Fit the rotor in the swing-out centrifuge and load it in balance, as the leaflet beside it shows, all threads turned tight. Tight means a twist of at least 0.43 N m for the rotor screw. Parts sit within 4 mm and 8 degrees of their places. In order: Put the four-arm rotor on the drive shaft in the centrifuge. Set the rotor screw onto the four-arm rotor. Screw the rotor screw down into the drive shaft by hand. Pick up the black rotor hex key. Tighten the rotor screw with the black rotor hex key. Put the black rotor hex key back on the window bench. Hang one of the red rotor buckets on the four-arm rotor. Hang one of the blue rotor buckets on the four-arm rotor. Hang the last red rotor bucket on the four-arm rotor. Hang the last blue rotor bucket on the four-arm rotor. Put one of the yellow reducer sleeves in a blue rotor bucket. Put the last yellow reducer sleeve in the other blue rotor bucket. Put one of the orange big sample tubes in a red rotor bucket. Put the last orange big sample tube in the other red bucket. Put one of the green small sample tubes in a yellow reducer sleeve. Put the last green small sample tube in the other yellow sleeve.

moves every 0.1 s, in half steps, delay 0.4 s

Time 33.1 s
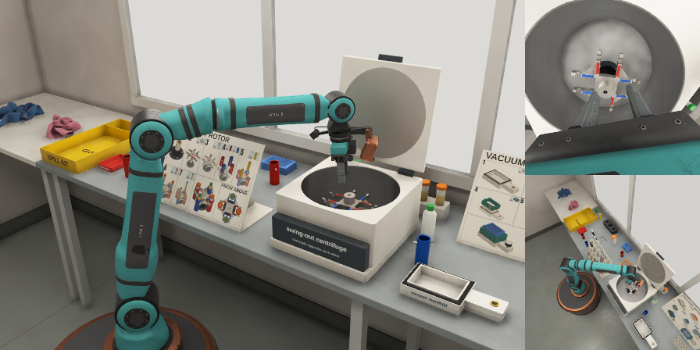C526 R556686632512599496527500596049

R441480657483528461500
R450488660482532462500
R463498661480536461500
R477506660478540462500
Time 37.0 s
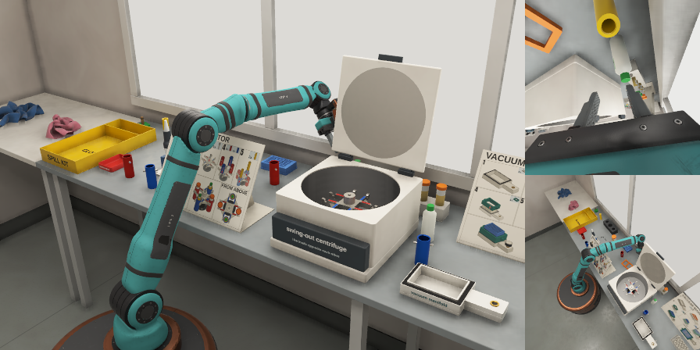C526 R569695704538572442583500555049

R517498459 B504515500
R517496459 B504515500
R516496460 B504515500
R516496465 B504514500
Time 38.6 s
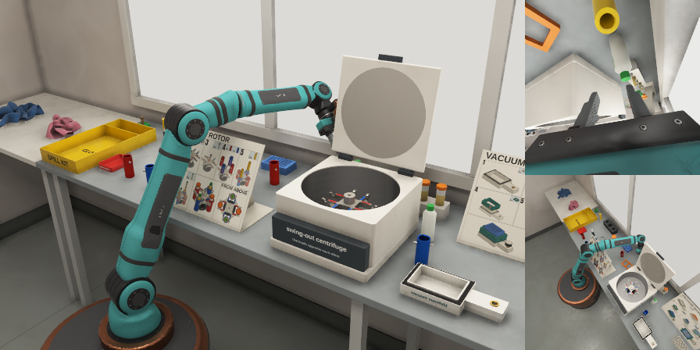C526 R570695703538572442584500555049

R507498493500500500474
R520498484
R535498475500498500500
R546498466
R557500461500496500500
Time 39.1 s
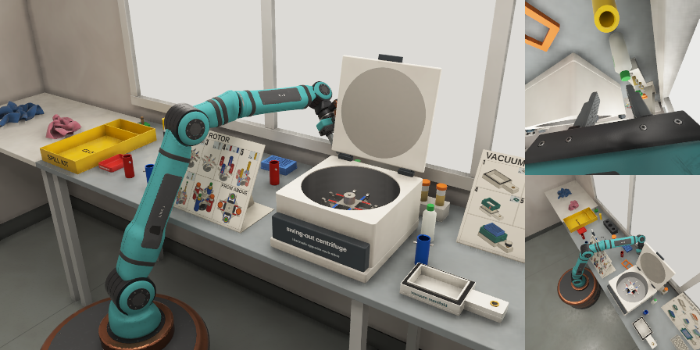C526 R570695703538572442584500555045

R563502455
R567510451501496498500
R567518451501494498500
R565524450
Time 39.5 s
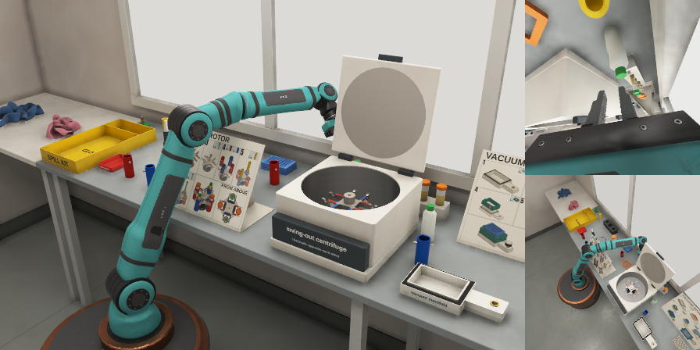C526 R577696698538572442583500556023

R563530451
R559534454
R554536458498500499500
R545534464
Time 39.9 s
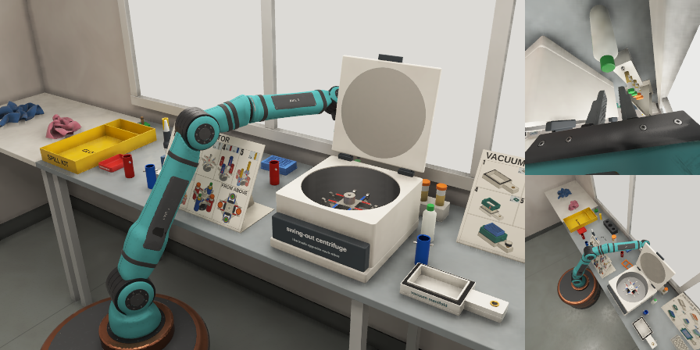C526 R586698692539572443582500557023

R538530468
R530530475
R525528478
R521528481
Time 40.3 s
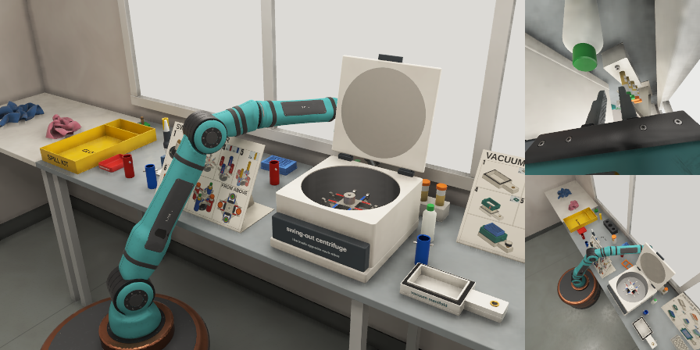C526 R596704685540572444582500558023

R519528484
R518530486
R515532489
R513528489
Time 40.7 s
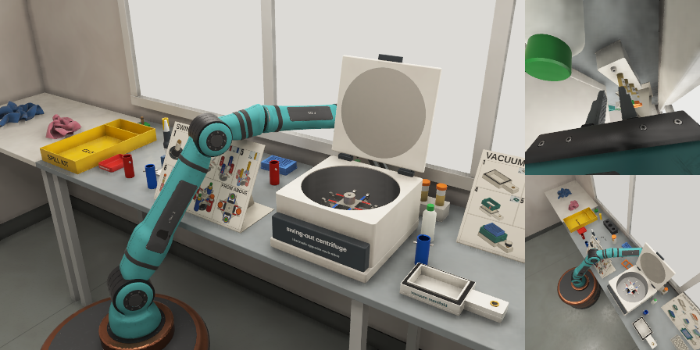C526 R601709680540572443582500558023

R509524491
R505514493
hold
R500502497
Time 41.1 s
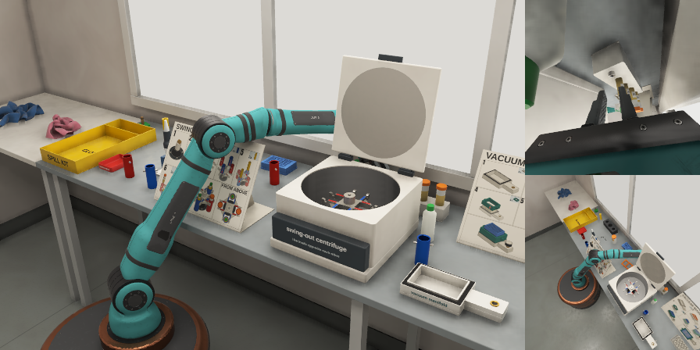C526 R604714678540572443582500558023

hold
hold
hold
R501504498
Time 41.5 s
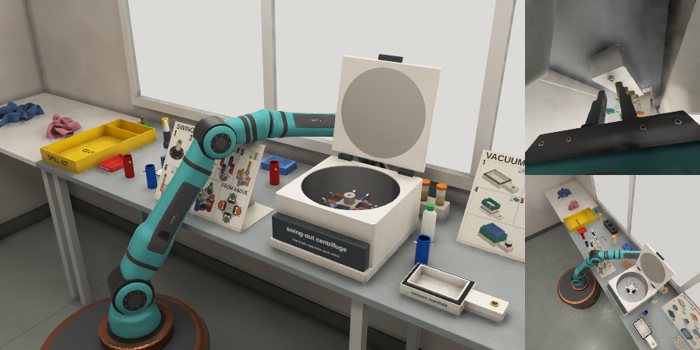C526 R605716677540572443581500558023

R503512500
R504518498
R503522500
R501524498
R501524498
hold
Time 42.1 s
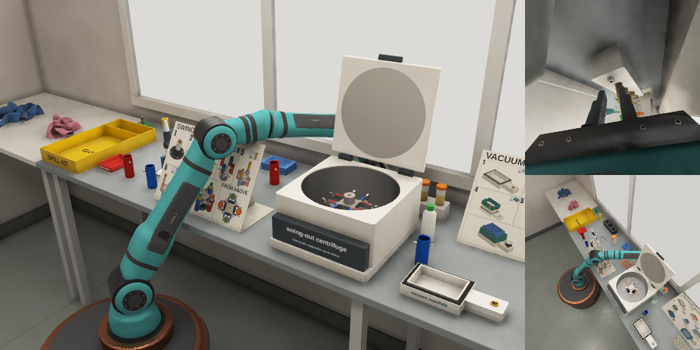C526 R605717677541572443581500558023

hold
R500508500
hold
hold
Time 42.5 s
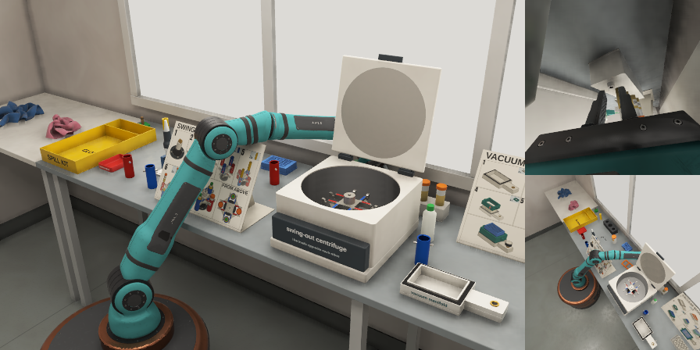C526 R606720677541572443582500558023

hold
R501504498500500500478
hold
hold
hold
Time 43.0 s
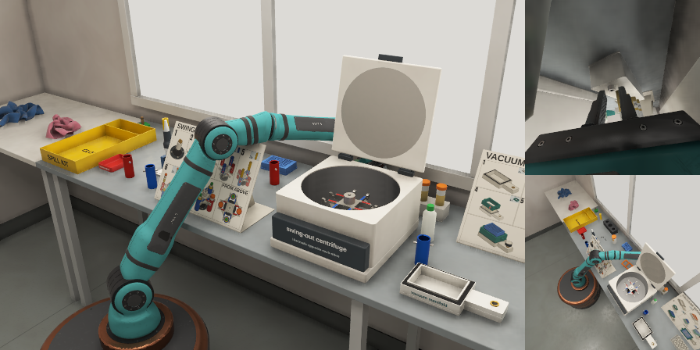C526 R606721677541572443582500558023

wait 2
R498496499
R498486499
R498474499
R498466499
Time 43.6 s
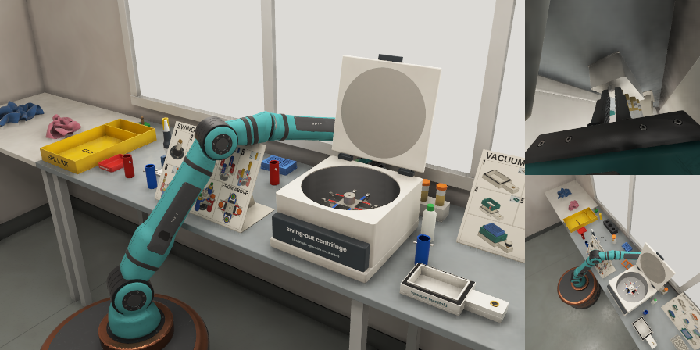C526 R606721677541572443581499558011

R498462499
R497458498
R496456499
R494450501
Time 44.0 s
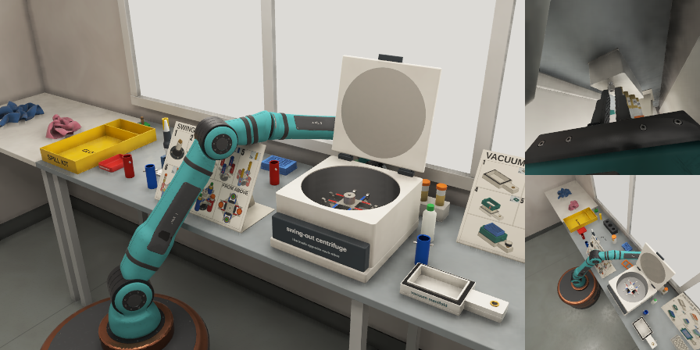C526 R606719677541572443581500558011

R489444505500500500500
R483438510
R472432519
R460430528
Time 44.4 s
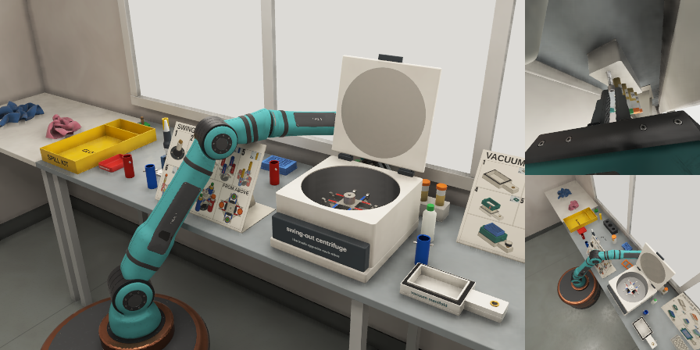C526 R606712677540572443582500558011

R446434538
R438438547
R430440551
R429442552
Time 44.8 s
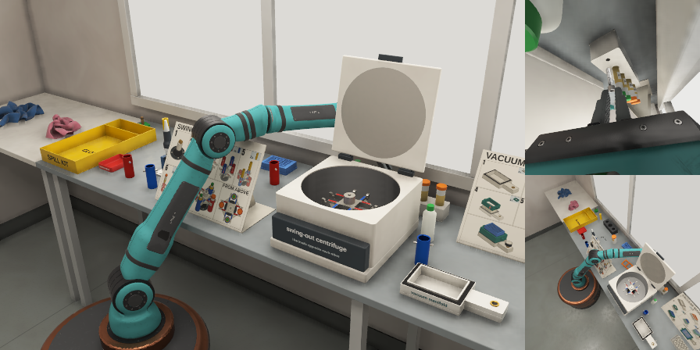C526 R603703679540572443582500558011

R426446553
R424448552
R423452553
R423454553
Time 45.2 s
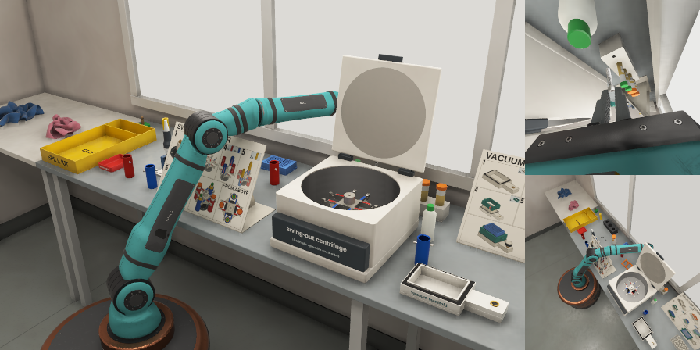C526 R593694687540572443581500558011

R421458552
R422462550
R426468548
R435472542
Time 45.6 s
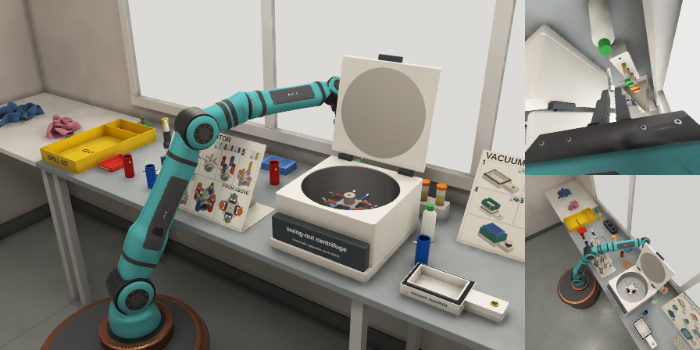C526 R582687695541572443581500558011

R447480536
R459484527
R471488516
hold
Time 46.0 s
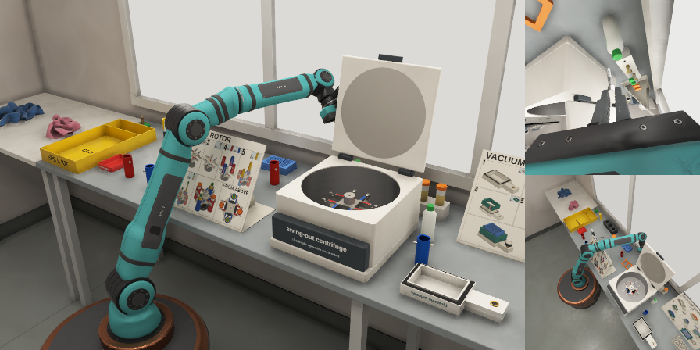C526 R570682703541572443581500558011

hold
hold
hold
R477486501
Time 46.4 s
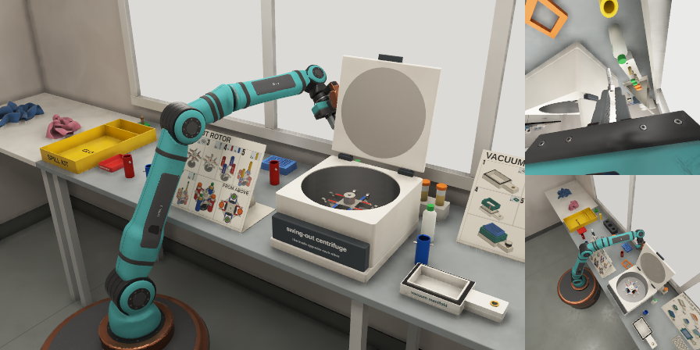C526 R565680706540572443581500558011

R456476500500498500500
R426458494500488500500
R407446483500474500500
R402438458502456501500
R408436433502440501500
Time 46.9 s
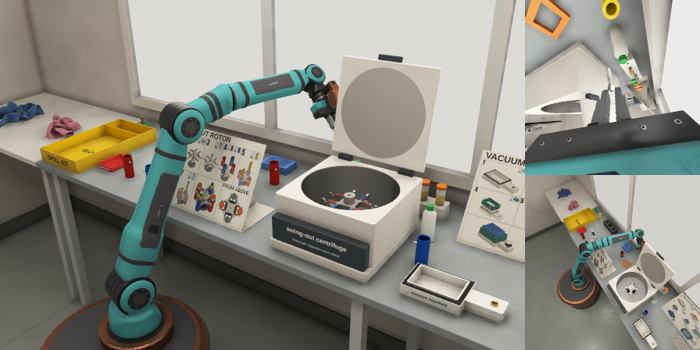C526 R563679707540572443581500558011

R429440399501426501500
R448446373503418500500
R473456351502416499500
R495466339502420499500
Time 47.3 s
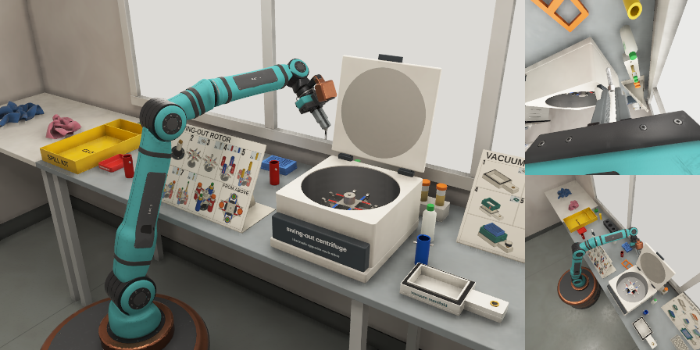C526 R549670702550572452569501572011

R516478334501426497500
R529488334501432497500
R540496333501438496500
R549504332499442496500
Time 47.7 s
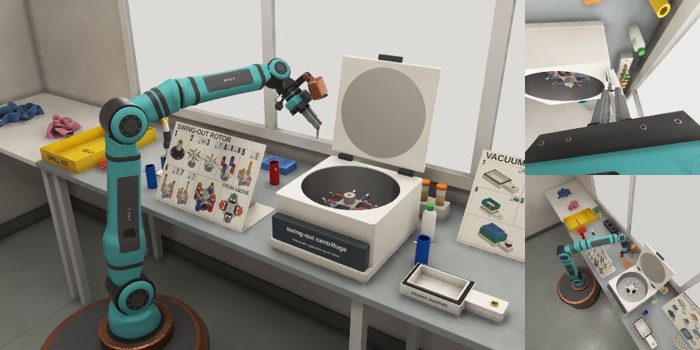C526 R544663681565573478532500595011

R557518333500446496500
R561528336498450496500
R560542352500458496500
R555552370498468498500
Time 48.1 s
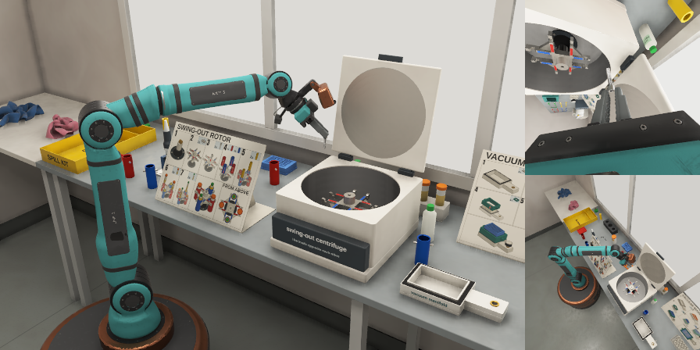C526 R548663658568573500500499600011

R541564405499480498500
R526570437
R513570466
R503562484
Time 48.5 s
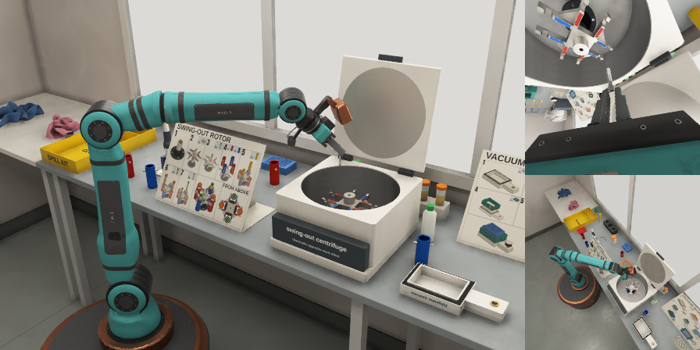C526 R559669632567572519473499596011

R500544494500500500500
hold
hold
hold
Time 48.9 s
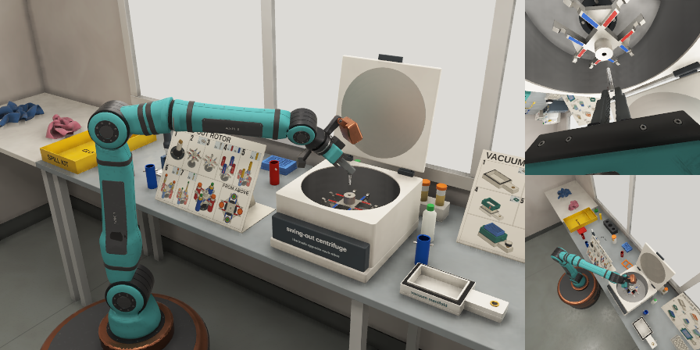C526 R563679624566572522468500595011

hold
hold
hold
hold
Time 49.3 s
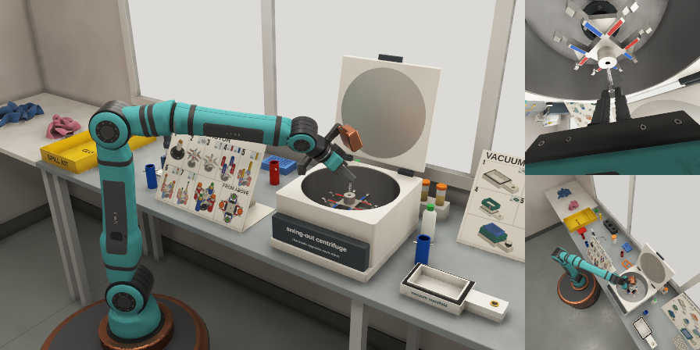C526 R563684623566572522469500595011

R496498501
hold
R495496503
R497496501
R497496501
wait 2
R496498501
R496504501
R496508499
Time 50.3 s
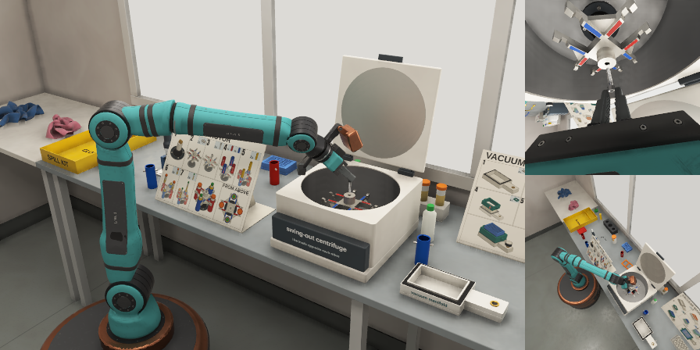C526 R563684623566572522469500595011

R496512499
R498512499
R497512501
R497512501
R496514501
R496514499
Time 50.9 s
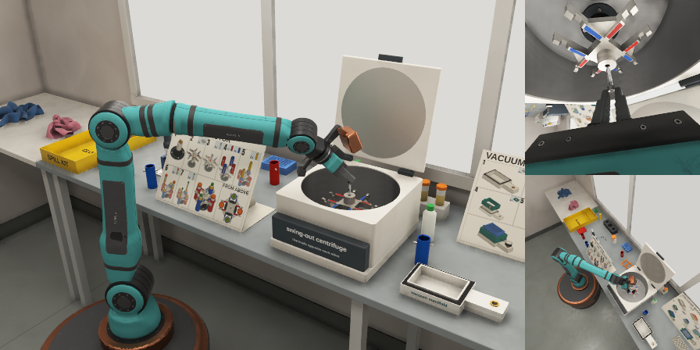C526 R563686623566572522469500595011

R496514499
R498512499
R498512499
R497512501
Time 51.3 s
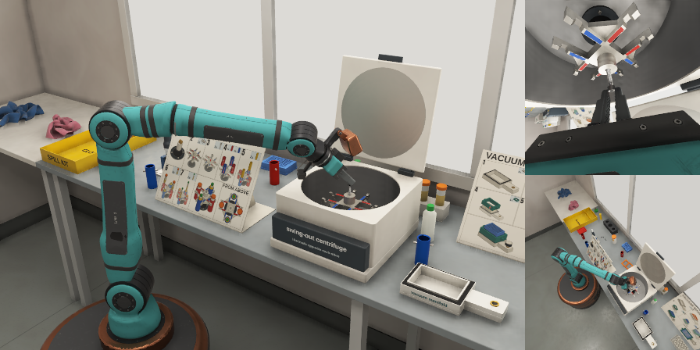C526 R563688624566572522469500595011

R496512501
R496512501
R496512499
R498514499
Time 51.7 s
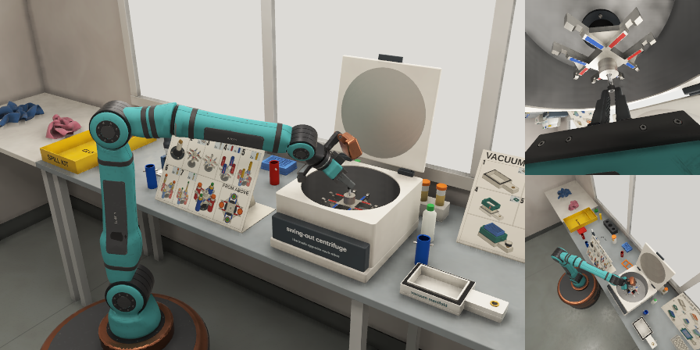C526 R563690623566572522469500595011

R498510499
R497506501
hold
hold
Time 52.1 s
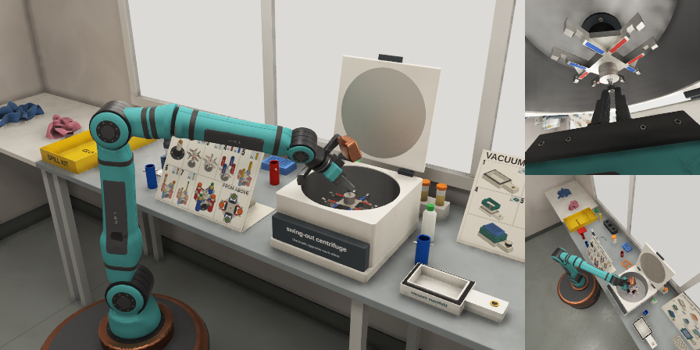C526 R563693623566572522468500595011

hold
hold
hold
hold
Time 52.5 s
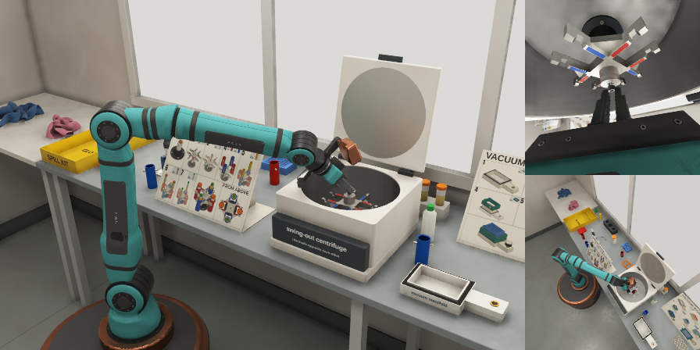C526 R563694623566572522469500595011

hold
hold
R497496501500500500514
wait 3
R496488499500498500500
R496468501499494502500
R495448503499484504500
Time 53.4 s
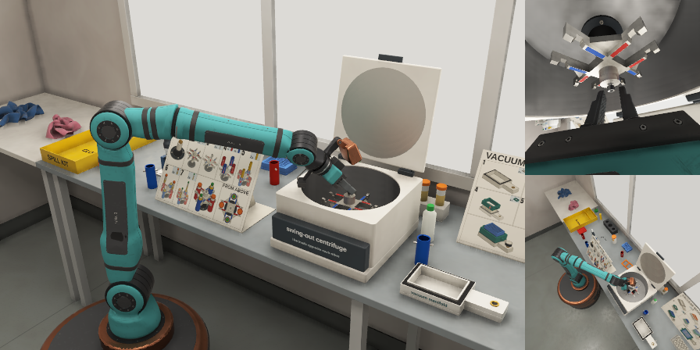C526 R563694624566572522469500595025

R494436506497466509500
R493438508493444514500
R490446509488424519500
R487456507483410521500
R487468506480402520500
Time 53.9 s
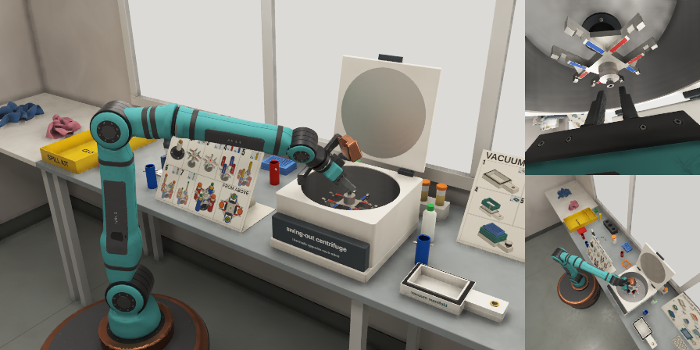C526 R562691624565573523466500594025

R486476504479398519500
R486484502475398518500
R487490499473396514500
R487494498471396509500
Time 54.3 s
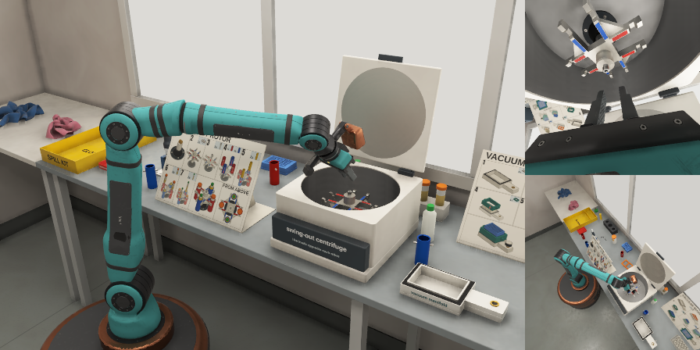C526 R562683625547579538437501577025

R490496495470396504500
R493496495470396502500
R496498494470396498500
R498500494470396494500
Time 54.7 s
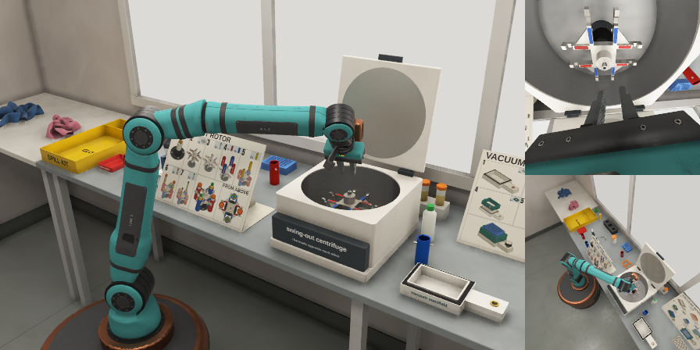C526 R560680625517588544406501533025

R499502494472398490500
R500502494473398486500
R504506493476400480500
R505510496481402479500
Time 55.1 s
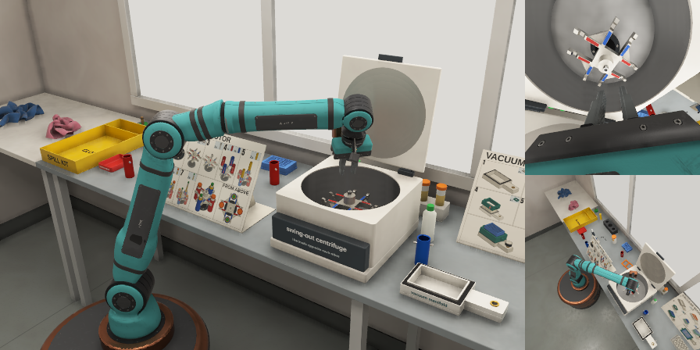C526 R559680625492595529404501472025

R506516497484408479500
R506522498487420480500
R504530500490436483500
R502534499494458487500
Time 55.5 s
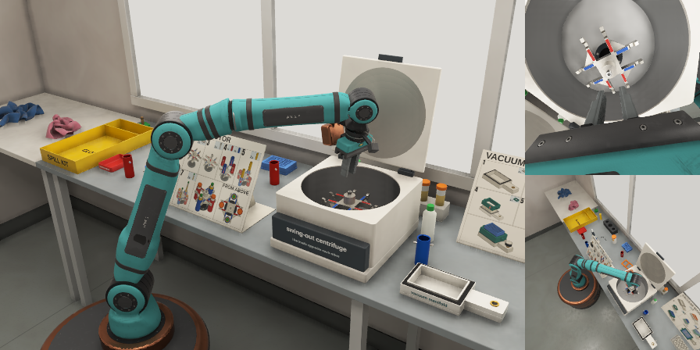C526 R560681624489599512428501430025

R499530498497476492500
R498520499
hold
hold
